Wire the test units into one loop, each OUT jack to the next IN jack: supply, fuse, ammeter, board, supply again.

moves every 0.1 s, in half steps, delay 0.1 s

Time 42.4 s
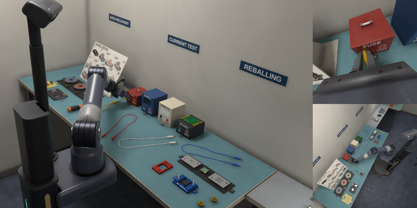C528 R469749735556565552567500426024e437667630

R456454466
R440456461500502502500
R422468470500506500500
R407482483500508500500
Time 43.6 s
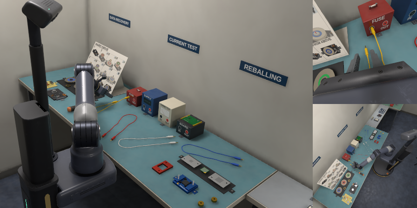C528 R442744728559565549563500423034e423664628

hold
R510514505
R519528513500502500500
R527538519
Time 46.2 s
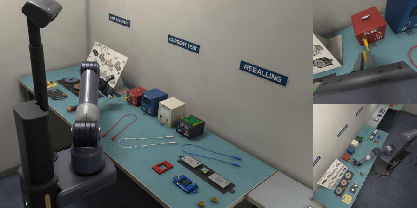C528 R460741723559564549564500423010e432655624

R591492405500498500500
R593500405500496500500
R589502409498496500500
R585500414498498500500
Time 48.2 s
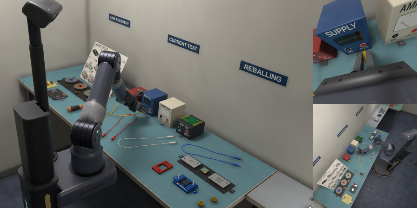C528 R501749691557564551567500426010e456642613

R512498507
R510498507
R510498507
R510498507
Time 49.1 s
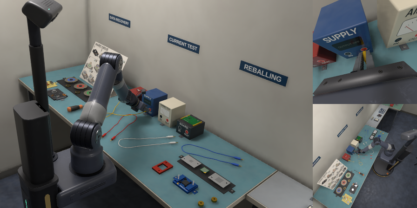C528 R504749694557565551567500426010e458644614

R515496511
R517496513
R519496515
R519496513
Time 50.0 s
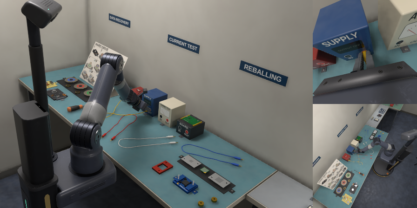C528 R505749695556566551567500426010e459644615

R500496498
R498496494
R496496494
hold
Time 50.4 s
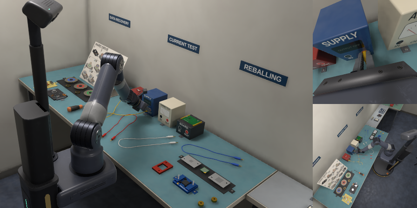C528 R505749695556565551567500426010e459644615

hold
R498496496500500500514
R498494496500500500524
R487482485
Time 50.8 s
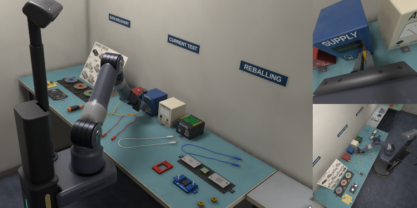C528 R505749695556565551567500426018e459644614

R473470475502502500500
R464460466506512504500
R460458460510524509500
R458470456513540513500
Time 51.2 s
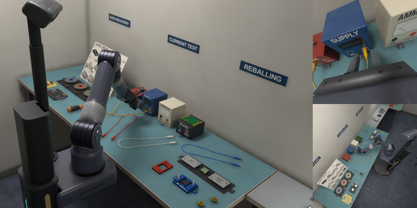C528 R499742690558564550563504422034e453637609

R460484454517554517500
R462494454519562519500
R464498456519564519500
R466500456519564519500
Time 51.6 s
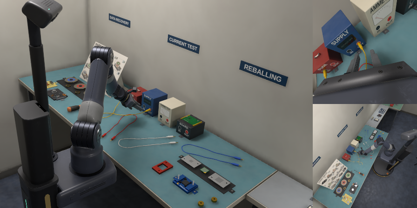C528 R491739680567567532525521405034e445634608

R468500458517564517500
R468500458515564517500
R468502460513564517500
R468502460511564517500
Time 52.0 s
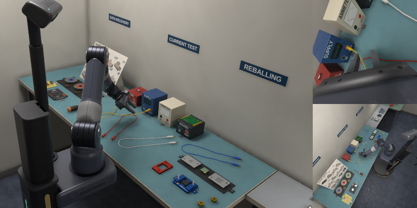C528 R484739671568573508475533409034e442635609

R468502460509564517500
R468500460507564516500
R468500460505566518500
R466502460503568518500
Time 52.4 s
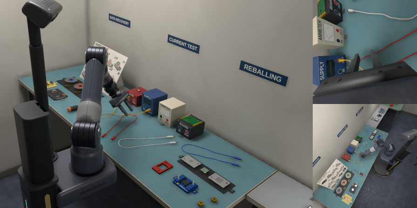C528 R476740663556581482432533435034e442636610

R464502462499566518500
R462498462493564520500
R460498462489564519500
R456498462485564521500
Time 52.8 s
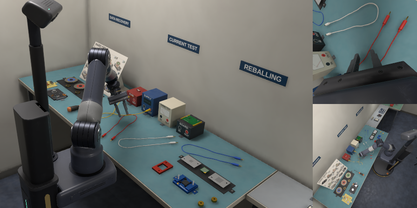C528 R468740655529586458405520476034e446639612

R452496461481562523500
R450496461477556523500
R448496461471554522500
R454500463469546520500
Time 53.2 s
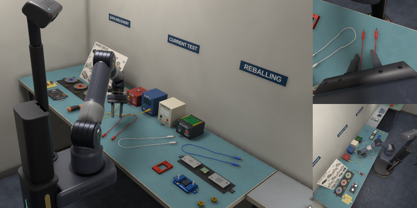C528 R457739647492579439402505519034e452643615

R464508466471534516500
R470522466479522513500
R480530471490510505500
R489522481
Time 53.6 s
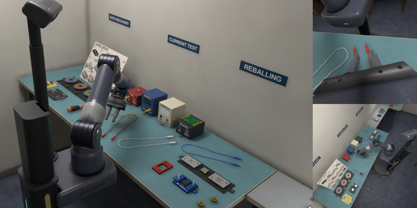C528 R450742640470565430408500540034e455649619

hold
R500500496
hold
hold
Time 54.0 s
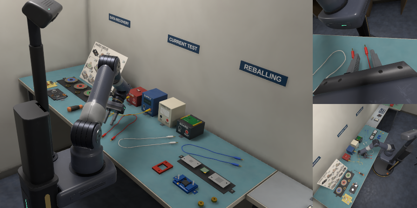C528 R449744638470564430408500540034e455649619

hold
R495514486
R489528473
R486536463500498502500
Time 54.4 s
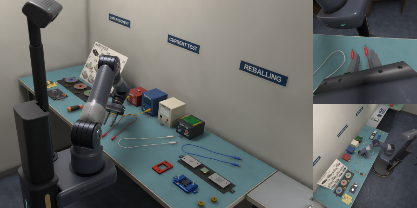C528 R448748636470564430408500540034e454649619

R484538463
R488536469
R491528477
R495526484
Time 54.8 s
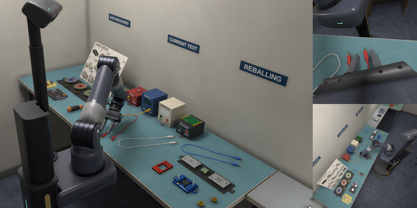C528 R445755630470564429408500539034e454650620

R497524488
R498514494
R498508496502500500466
hold
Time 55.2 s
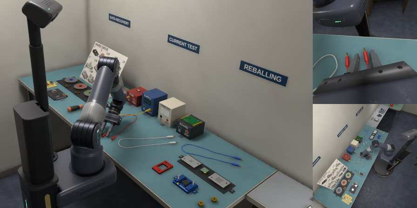C528 R445757629470564429408500539034e454651621

hold
hold
hold
hold
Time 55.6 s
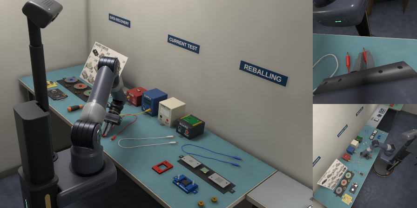C528 R445757628470564429408500539010e454651621

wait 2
R498480498
R502450502500496500500
R509432513500480500500
R516436529500462500500
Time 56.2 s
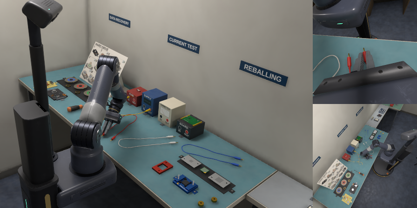C528 R445751629472564429407500536010e452647618

R523450549500446500500
R529464566500436500500
R530476572498432498500
R530480572500432498500
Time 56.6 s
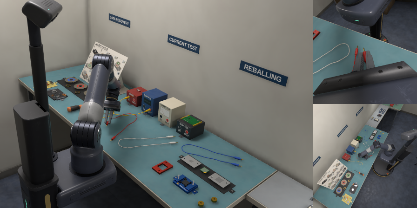C528 R451741641503564424400499495010e444651622

R530484568500432500500
R530486568500430500500
R530488570500430498500
R528492570502430498500
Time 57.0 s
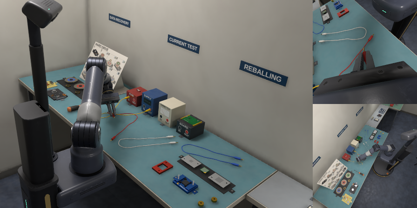C528 R457738657540564435415499447010e436655624

R528494570502430498500
R528496572502430500500
R526498574502430500500
R524498575502430500500
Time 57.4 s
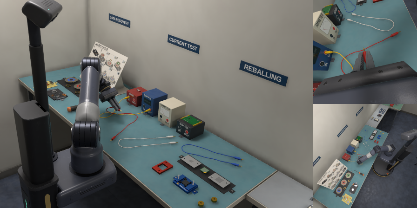C528 R463737673567564464453500412010e431653623

R522498577502430500500
R518500577502432500500
R516504579500432498500
R513504585500430498500
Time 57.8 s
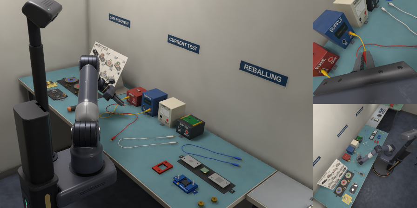C528 R467737690576564501502500400010e431650621

R511504587502430500500
R509508585502434502500
R510514579502440502500
R512522571502448502500
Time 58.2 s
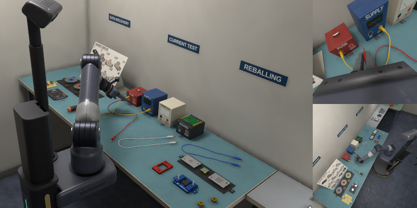C528 R469739709567564537549499413010e435649621

R517532551502466500500
R518536531500482500500
R513524513
R506508502
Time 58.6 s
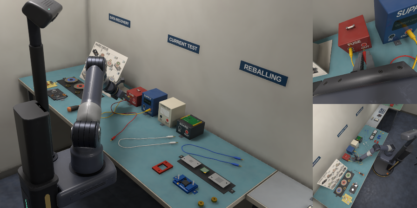C528 R472745720557564551567499426010e439654624

hold
hold
hold
hold
R506508500
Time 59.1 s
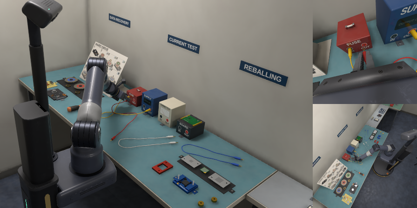C528 R472746720557564551567500426010e439654624

R512516503502500500500
R516512505
R516500509
R514498509
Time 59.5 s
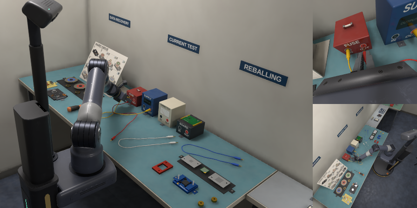C528 R475748721557564552567500426010e441657625

R512498507
R510498507
R510496509
R512496509
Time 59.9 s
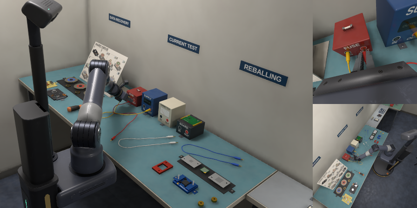C528 R476749722557565551567500426010e442658626

hold
hold
R506498504
R502498502
hold
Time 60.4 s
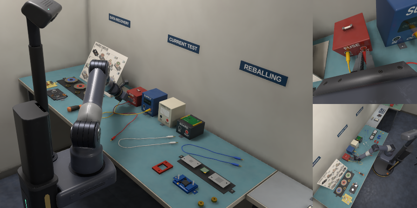C528 R476749722557565551567500426010e442658626

hold
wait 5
R504498504
R504496504
R504496502
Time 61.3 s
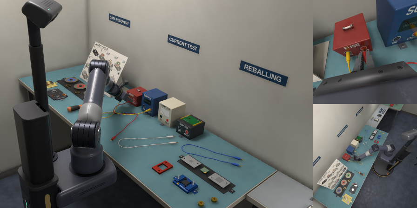C528 R476749722557565551567500426010e442658626

R506494500
hold
R506494500
R506496502502500500500
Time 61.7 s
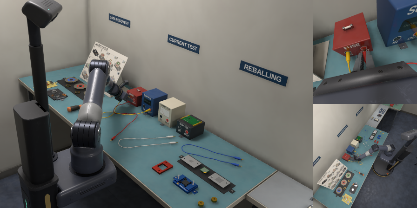C528 R476749723556565551567500426010e442658626

R508496502
R508494502504500500500
R508494504
R506496502
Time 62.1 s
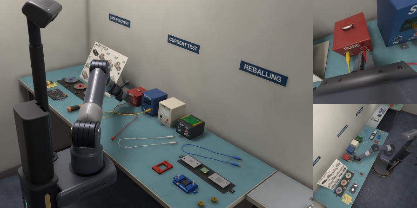C528 R477749723555565552568502426010e443658626

R504496502500500500500
R506496502
R508496504502498500500
R508498504
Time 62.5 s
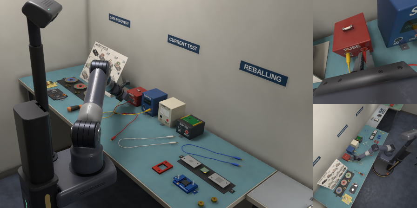C528 R477749724555565552568502427010e443658626

R508496504
R508496504
R508496504
R508496506
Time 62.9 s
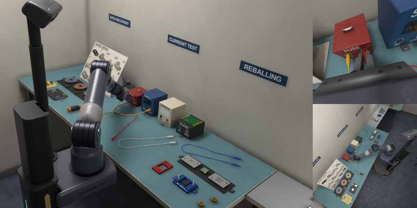C528 R478749724554566553568502427010e443659626

R510498507
R510498507502498500500
R510498507
R510498509500500500500
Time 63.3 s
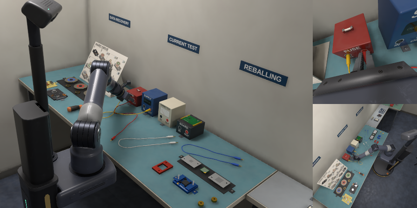C528 R478749724553566553569502427010e444659626

R510498509500500500500
R512498509
R512498509502498500500
hold
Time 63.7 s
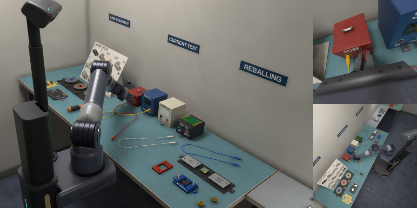C528 R478749724553567552568502427010e444659626

R512498507500500500500
hold
hold
R510498505
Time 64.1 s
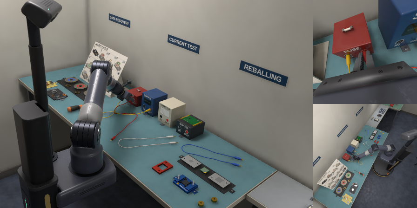C528 R478749724553568551568502427010e444659626

R508498502
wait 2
R506498502
hold
R506498500
hold
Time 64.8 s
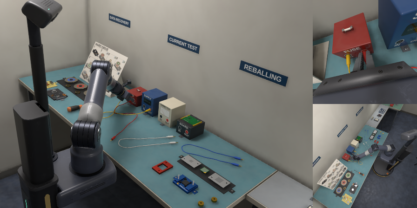C528 R478749724553568551568502427010e444659626

hold
R506498502
hold
R508498502
R508498504502498500500
R510498505
R502498498500500500500
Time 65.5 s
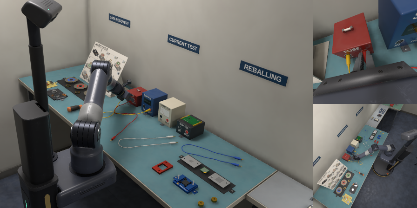C528 R478749724552568552569502427010e444659626

hold
hold
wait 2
R508498504
R514498509
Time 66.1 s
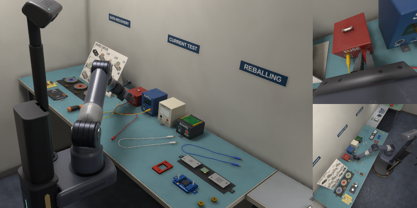C528 R478749724552568551569502427010e444659626

R515498511
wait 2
R516496509
hold
R518494509
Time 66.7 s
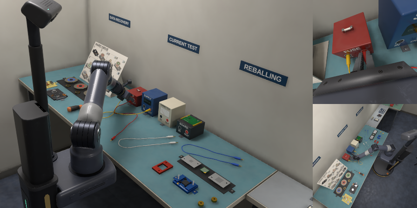C528 R478749724552569551569502427010e444659626

hold
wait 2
R517492511
hold
hold
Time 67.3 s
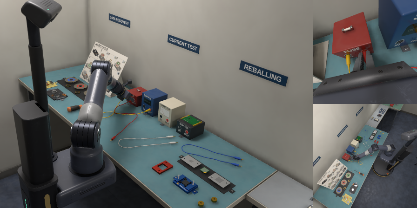C528 R478749724552569550569502427010e445659626

R519494511
R519496511
R519498511
R519500511
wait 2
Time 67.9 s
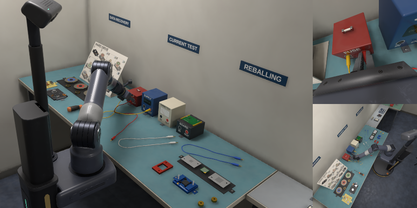C528 R479749725552569551569502427010e445659627

hold
R508502500
R502504494
R500504494
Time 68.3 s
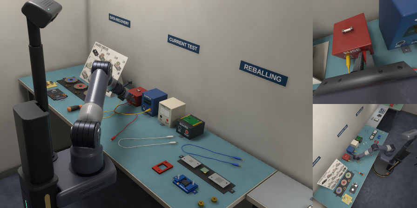C528 R479749725552568552569502428010e445659627

hold
hold
R502502496500500500514
R500498496500500500524
